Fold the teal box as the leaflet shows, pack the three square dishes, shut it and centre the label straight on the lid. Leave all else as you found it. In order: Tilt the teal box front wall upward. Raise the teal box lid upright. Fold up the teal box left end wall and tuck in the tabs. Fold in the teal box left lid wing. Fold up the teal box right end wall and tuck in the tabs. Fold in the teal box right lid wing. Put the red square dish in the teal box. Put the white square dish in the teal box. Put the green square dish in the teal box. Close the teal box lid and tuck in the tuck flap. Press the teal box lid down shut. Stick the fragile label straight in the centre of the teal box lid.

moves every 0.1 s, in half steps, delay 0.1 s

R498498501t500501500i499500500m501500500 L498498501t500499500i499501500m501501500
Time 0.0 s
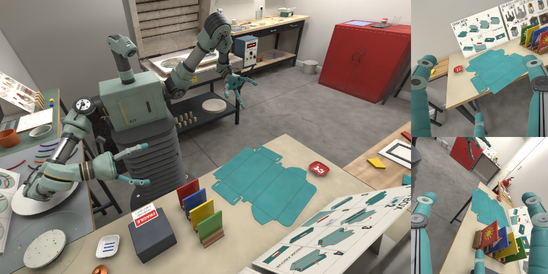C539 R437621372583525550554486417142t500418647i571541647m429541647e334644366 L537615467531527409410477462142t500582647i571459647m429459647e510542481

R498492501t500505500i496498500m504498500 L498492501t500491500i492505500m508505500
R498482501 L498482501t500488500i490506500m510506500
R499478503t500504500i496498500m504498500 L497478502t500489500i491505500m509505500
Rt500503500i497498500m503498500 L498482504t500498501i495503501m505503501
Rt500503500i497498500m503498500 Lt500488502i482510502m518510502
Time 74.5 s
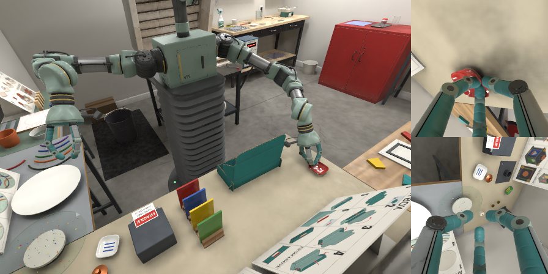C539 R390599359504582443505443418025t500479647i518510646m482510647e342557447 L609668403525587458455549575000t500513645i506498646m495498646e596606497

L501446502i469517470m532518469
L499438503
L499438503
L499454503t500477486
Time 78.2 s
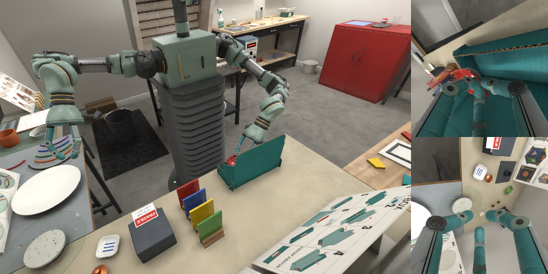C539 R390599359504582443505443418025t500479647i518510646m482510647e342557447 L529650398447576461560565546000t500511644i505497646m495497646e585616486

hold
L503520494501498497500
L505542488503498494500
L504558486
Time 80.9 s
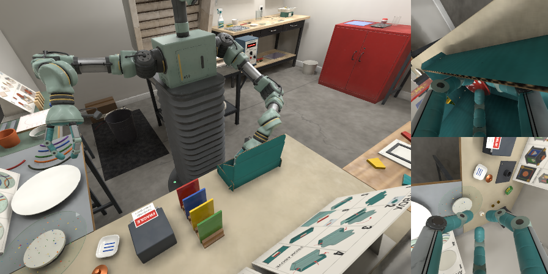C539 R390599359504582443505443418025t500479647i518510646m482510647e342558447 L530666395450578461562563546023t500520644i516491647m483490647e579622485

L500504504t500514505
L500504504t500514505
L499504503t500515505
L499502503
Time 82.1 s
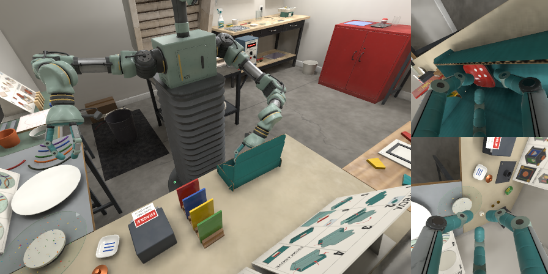C539 R390599359504582443505443418025t500479647i518510646m482510647e342558447 L530659396451578461562563546033t500536650i516491647m484491647e582619486

L497434515t500484498
L499466510t500486498
hold
Lt500497499
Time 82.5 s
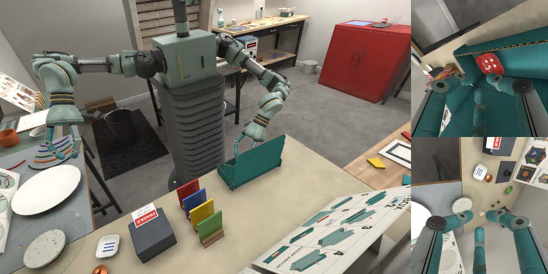C539 R390599359504582443505443418025t500479647i518510646m482510647e342557447 L529648398451578461563563546023t500521647i516491647m484491647e586613485

hold
hold
R512534484 L526484536497492502500t500502500i502499500m498499500
R521572465503498501500 L552472569496484505500
R531606445505496501500 L579464600494478506500e570498617
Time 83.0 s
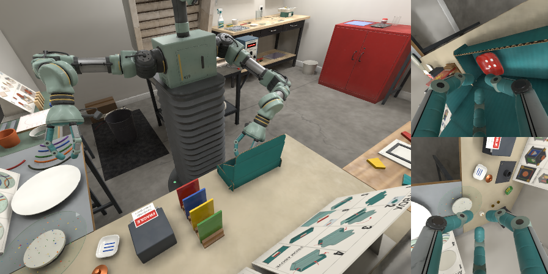C539 R390599359504582443505443418025t500479647i518510646m482510647e342558447 L530648399451578461562563547023t500519647i517490647m483490647e586613486

R536616438505494501500 L588460611494476506500e570492633
R537620437505494501500 L590458614494474506500
R537622437505494501500 L588456615494474506500
R536622438505496501500 L588456615494474506500
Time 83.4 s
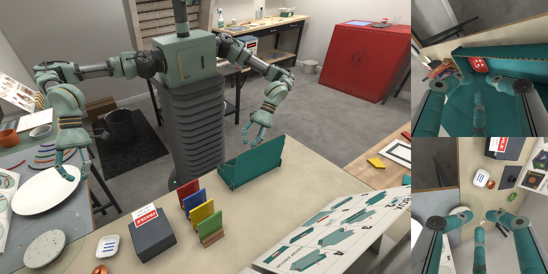C539 R394614351505584445507445417025t500479647i518510646m482510647e346565436 L541643412453575454555566551026t500521647i518490647m482490647e597612505

R536622438505496501500 L588458615494476506500
R536622438505496501500 L588458615495476507500
R536620435505494501500 L588458615492476507500
R536622435505494501500 L590458614492474507500
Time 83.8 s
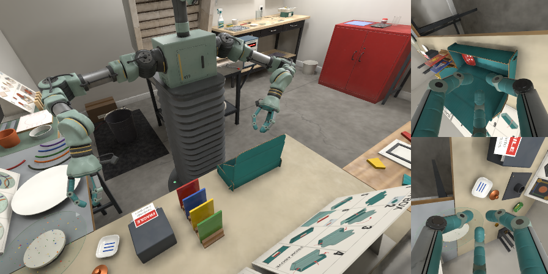C539 R400636339506586449510448415025t500479647i518510646m482510647e353577425 L556636431459572444544569557026t500521647i518489647m482489647e605606529

R534614439504496500500 L588458615494474506500
R526584457504496500500 L588458615494474506500
R515548478 L584460609494476506500
R505516493 L561470580496482505500
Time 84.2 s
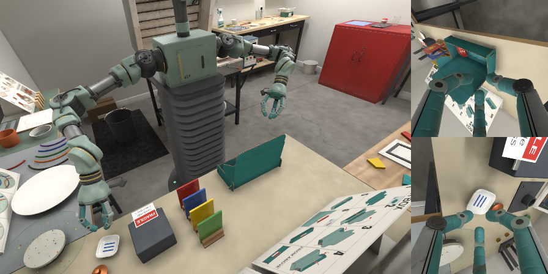C539 R406654330507587452512451413025t500479647i518510646m482510647e363589416 L570630448465569436534573560026t500521647i518490647m482490647e607594554

L534480547
hold
hold
L503498501
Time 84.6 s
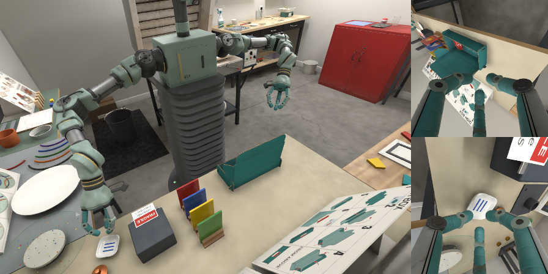C539 R406657329507588452513452413025t500479647i518510646m482510647e364591415 L578626458469567432528574561026t500521647i518490647m482490647e605583568

hold
hold
hold
hold
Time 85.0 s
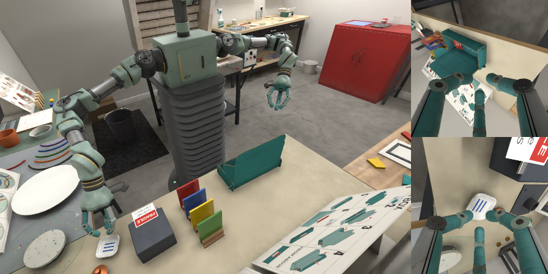C539 R407657328507588452513452413025t500479647i518510646m482510647e364591415 L578626458469567432528574561026t500521647i518490647m482490647e604582568

R498496501 L498500504
hold
hold
hold
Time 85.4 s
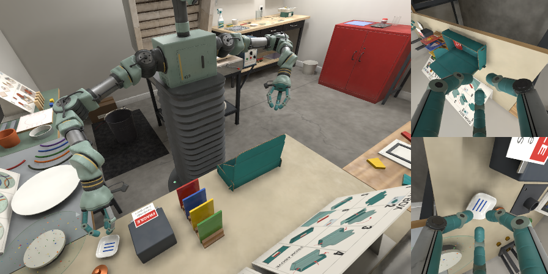C539 R407657328507588452513452413025t500479647i518510646m482510647e364591415 L578626458469567432528574561026t500521647i518490647m482490647e604582568

hold
R498514504
R499530505498500501500
R499542503
R501542497
R503540494
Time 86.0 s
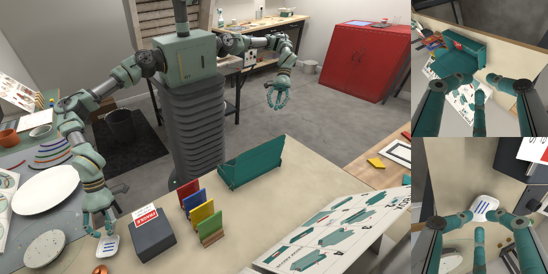C539 R406660329507587452513451414025t500479647i518510646m482510647e365592415 L578626458469567432528574561026t500521647i518490647m482490647e604582568

R502538492t500505500i497498500m504498500e519518489
R501528495t500506500i496498500
R501518497t500506500i496498500m505497500
R500506500t500499500i496498500m505497500
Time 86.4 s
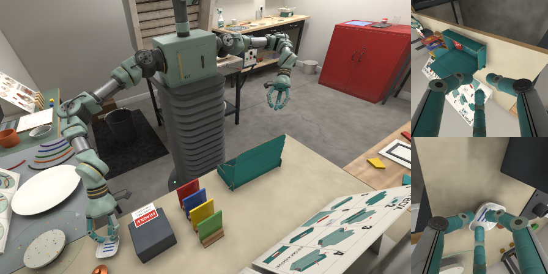C539 R407667327507587452513451414019t500483647i516509647m484509647e367595413 L578626458469567432528574561026t500521647i518490647m482490647e604582568

R499504505i496498500m505497500
Ri496497500m505497500
R498502508t500498500i496497500m505497500
R498502508i495497500m505497500
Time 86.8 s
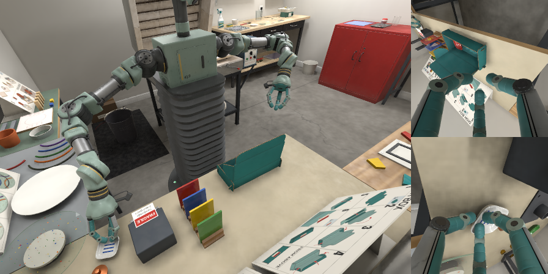C539 R407668327507587452513451414011t500485646i511507647m490506647e367595413 L578626458469567432528574561026t500521647i518490647m482490647e604582568

R499504510i495497500m505497500
Ri495497499m505497499
R500500507t500503499i493496495m508495495
R499490505t500513494i480489485m521488484
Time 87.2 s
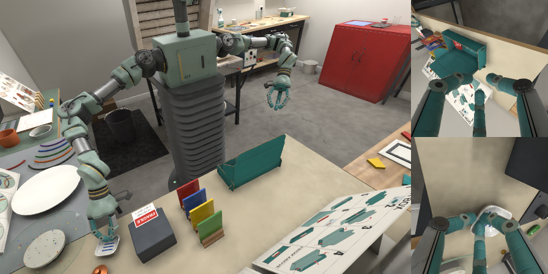C539 R407668328507587451513451414005t500485645i508505648m493504648e367595414 L578626458469567432528574561026t500521647i518490647m482490647e604582568

R499476503t500522487i470483473m530482472
R499460503t500524485i469482471m532481469
R500446500i469483471m532482469
R499438503
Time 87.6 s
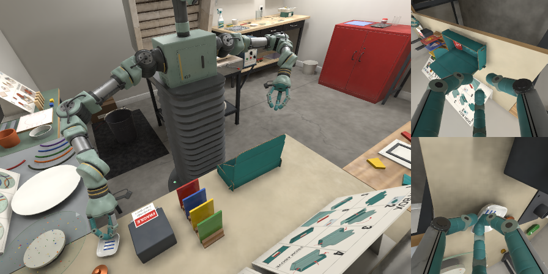C539 R406666328507587452513451414000t500489644i505502645m495502646e366594414 L578626458469567432528574561026t500521647i518490647m482490647e604582568

R499438503
R499454503
hold
hold
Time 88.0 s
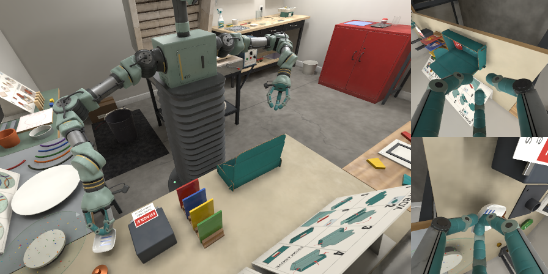C539 R407658328507587452513451414000t500489644i505503645m495503646e364591415 L578626458469567432528574561026t500521647i518490647m482490647e604582568

hold
hold
R520460526499488498500
R542424548496476498500
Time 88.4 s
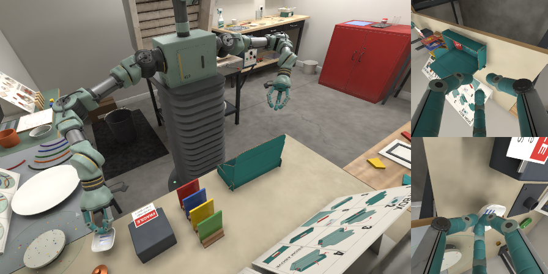C539 R406657328507587452513451414000t500489644i505503645m495503646e364590415 L578626458469567432528574561026t500521647i518490647m482490647e604582568

R563394570495464496500
R575388581495460496500
R581394585497458495500
R589400585497456495500
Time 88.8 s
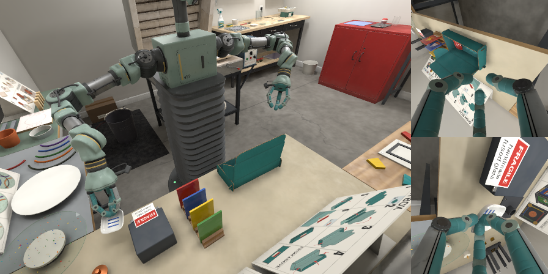C539 R416642338517586452527449418000t500489644i505503645m495503646e359584418 L578626458469567432528574561026t500521647i518490647m482490647e604582568

R596406585497456495500
R600414585495454496500
R608422586495454496500
R612430585495454496500
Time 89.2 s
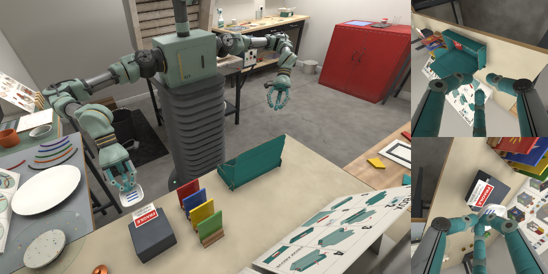C539 R431628351530585455544447428000t500489644i505503645m495503646e357580420 L578626458469567432528574561026t500521647i518490647m482490647e604582568

R617440587496454493500
R621448585496454493500
R625458584497454495500
R627464583495454496500
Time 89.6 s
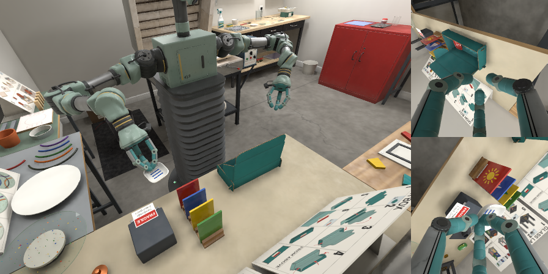C539 R449619364542582462558443441000t500489644i505503645m495503646e360581416 L578626458469567432528574561026t500521647i518490647m482490647e604582568

R631476581495452496500
R631484579494452494500e583532440
R635494577496452493500e592534440
R635502574496454493500
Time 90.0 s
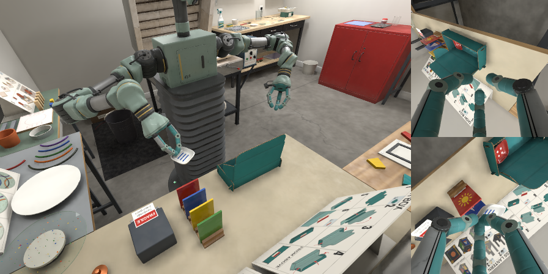C539 R470616376552581472569441459000t500489644i505503645m495503646e371586408 L578626458469567432528574561026t500521647i518490647m482490647e604582568

R638512570497454495500
R639520568495454496500
R637530564495452496500
R637538561494452494500
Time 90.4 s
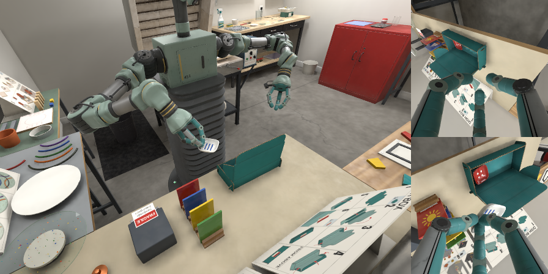C539 R489617386559579483575439476000t500489644i505503645m495503646e387591399 L578626458469567432528574561026t500521647i518490647m482490647e604582568

R635548558496454493500
R632558553496454493500
R629566547496454493500
R626574542494454494500
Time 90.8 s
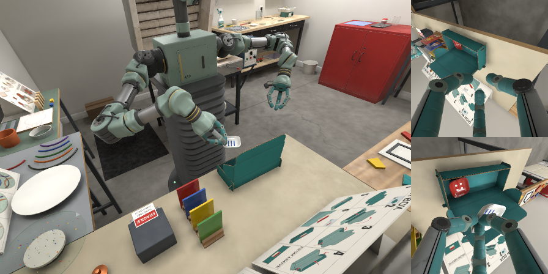C539 R513625396564577498577436499000t500489644i505503645m495503646e406600395 L578626458469567432528574561026t500521647i518490647m482490647e604582568

R624582539494456494500
R621590534494456494500e620574527
R616598528494456494500e618572536
R606598524496458493500
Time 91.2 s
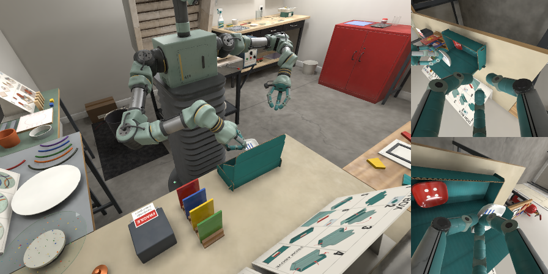C539 R533639402564576512573435519000t500489644i505503645m495503646e424611396 L578626458469567432528574561026t500521647i518490647m482490647e604582568

R575572517497470495500
R541542511
hold
hold
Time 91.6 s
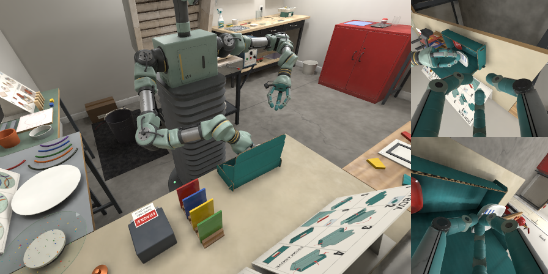C539 R545650405563574522568433531000t500489644i505503645m495503646e438619401 L578627458469567432528574561026t500521647i518490647m482490647e604582568

hold
hold
hold
hold
R496496498
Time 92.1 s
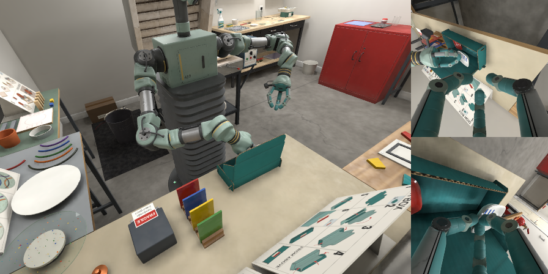C539 R545650405563574521567433531000t500489644i505503645m495503646e438619402 L578626458469567432528574561026t500521647i518490647m482490647e604582568

hold
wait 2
R497498499
hold
hold
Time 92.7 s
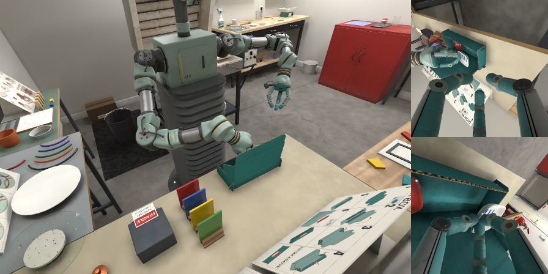C539 R545650404564574521568433531000t500489644i505503645m495503646e438619401 L578626458469567432528574561026t500521647i518490647m482490647e604582568

hold
R500520500500502500500
R503542498499506498500
R504560495
R504562495
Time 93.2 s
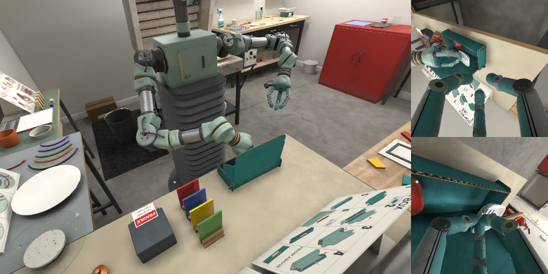C539 R545653404564574521568433531000t500489644i505503645m495503646e438620402 L578626458469567432528574561026t500521647i518490647m482490647e604582568

R501560495
R501554497
R499544498
R497532499
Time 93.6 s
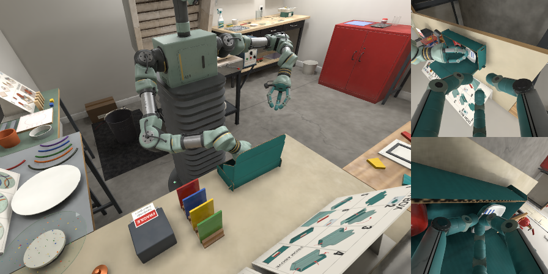C539 R546662403564574519568433530000t500489644i505503645m495503646e439625406 L578626458469567432528574561026t500521647i518490647m482490647e604582568

hold
hold
hold
hold
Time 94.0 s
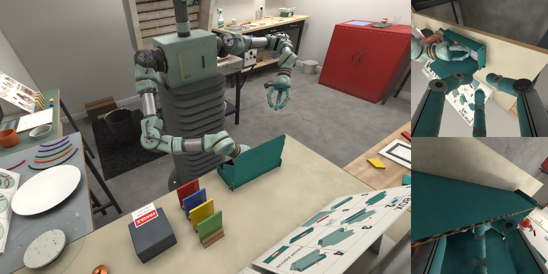C539 R546667403564574519568433530000t500489644i505503645m496503646e439627407 L578626458469567432528574561026t500521647i518490647m482490647e604582568

R497498502
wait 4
R497496502
hold
hold
R497498502i470483472m531482470
Rt500515492i478488482m523487480
Rt500502499i496498495m504498494
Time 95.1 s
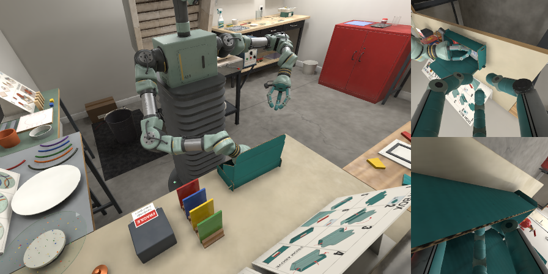C539 R546667403564574519568433530000t500489644i505503645m495503646e439628407 L578626458469567432528574561026t500521647i518490647m482490647e604582568

Rt500493503i509506501m490506500
Rt500492503i511506501m489506501
Rt500492503
Rt500493502
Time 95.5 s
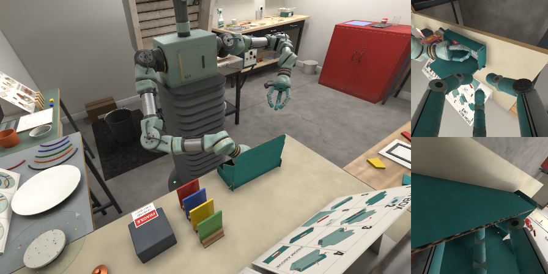C539 R546667403565574519568433530014t500485646i513508646m487508646e439628407 L578626458469567432528574561026t500521647i518490647m482490647e604582568

Rt500493502
Rt500493502
Rt500493502
hold
R497500499t500493503
R498498501t500493503
Rt500492503
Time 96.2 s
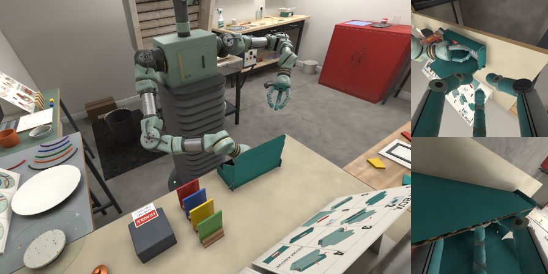C539 R546666403565574519568433530021t500482646i517510646m484509647e439628407 L578626458469567432528574561026t500521647i518490647m482490647e604582568

R499496503
R498496501
R498496501
R496496500
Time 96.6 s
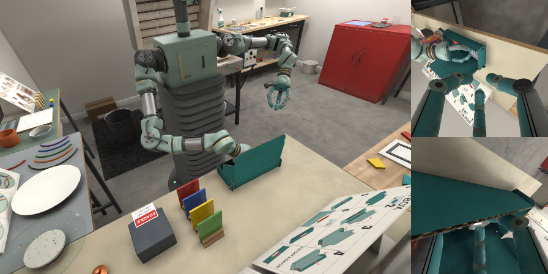C539 R546666403565574519568433530022t500480647i517510646m484509647e439627407 L578626458469567432528574561026t500521647i518490647m482490647e604582568

R494490501
R489462504t500495502
R484428509t500496502
R484398512t500501500
